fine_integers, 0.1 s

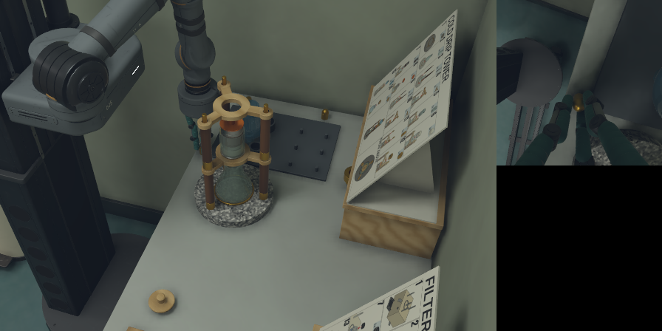R 276 184 785, 0 0 -100, 48 88 0, 19. Camera 726 -842 1852, -21 67 -72, 95 30 0
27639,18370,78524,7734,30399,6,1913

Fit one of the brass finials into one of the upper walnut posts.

27638,18370,79324,7729,30396,26,1231
